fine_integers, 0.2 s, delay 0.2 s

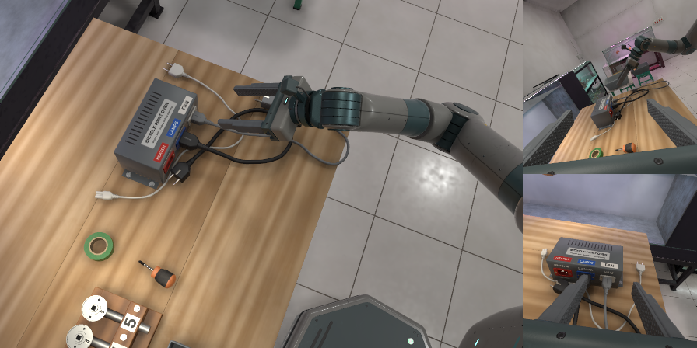R 705 -293 173, 80 11 -59, 14 -99 0, 77. L 552 243 306, 35 -92 -16, -91 -29 -31, 128. Camera 480 139 1073, 10 -34 -93, -87 -49 9
70497,-29255,17254,-27404,-1933,-13954,7688,55231,24333,30639,14776,-14111,15693,12800

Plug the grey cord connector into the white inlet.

done
